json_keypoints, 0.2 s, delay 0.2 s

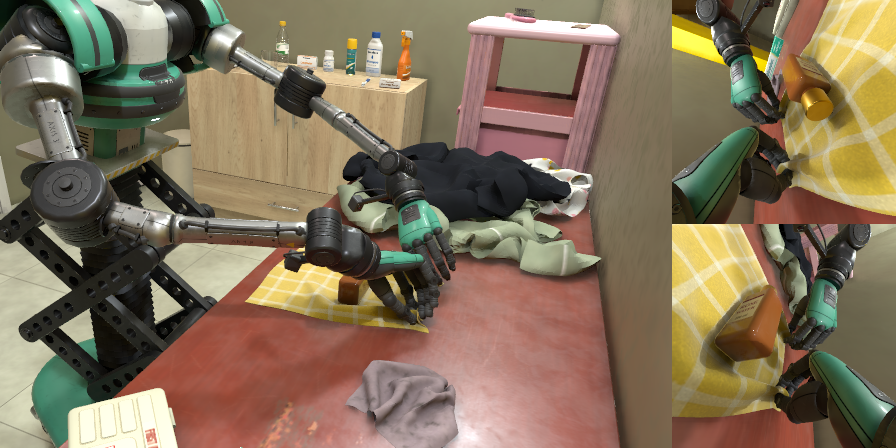R 681 -202 756, 55 -5 -83, 28 95 13, 0, tips 16 43 123, 21 56 125, 4 56 125, -13 52 121, -27 54 109. L 696 -71 754, 55 -9 -83, -6 99 -15, 1, tips 16 -43 121, 20 -58 124, 4 -60 124, -13 -58 122, -28 -60 109. Base. Camera 742 -926 1234, -24 88 -42, 96 28 5
{"right": {"points": [615.6, -196.4, 856.1, 678.7, -211.5, 754.7, 684.2, -192.4, 757.3], "thumb": [15.9, 42.8, 122.9], "index": [21.3, 56.4, 124.8], "middle": [4.5, 55.6, 124.6], "ring": [-12.5, 51.5, 121.4], "little": [-27.5, 54.0, 109.1]}, "left": {"points": [630.5, -60.8, 854.3, 695.4, -61.1, 752.9, 696.7, -81.8, 755.9], "thumb": [15.8, -43.1, 120.9], "index": [20.1, -57.8, 124.0], "middle": [3.9, -60.4, 123.9], "ring": [-12.5, -58.1, 121.9], "little": [-27.9, -59.9, 109.2]}, "base": [0.0, 0.0, 0.000]}

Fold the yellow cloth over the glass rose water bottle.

{"right": {"points": [616.1, -196.1, 858.3, 678.9, -211.6, 756.7, 684.5, -192.4, 759.2], "thumb": [16.6, 51.9, 119.5], "index": [20.9, 50.5, 122.8], "middle": [4.6, 53.5, 123.6], "ring": [-12.5, 51.9, 121.4], "little": [-27.4, 54.0, 109.1]}, "left": {"points": [630.7, -60.9, 859.3, 695.5, -61.5, 757.8, 696.7, -81.2, 760.6], "thumb": [15.9, -46.4, 119.9], "index": [20.1, -54.3, 123.0], "middle": [3.9, -59.5, 123.9], "ring": [-12.5, -56.4, 121.9], "little": [-27.9, -59.1, 109.3]}, "base": [0.0, 0.1, 0.000]}
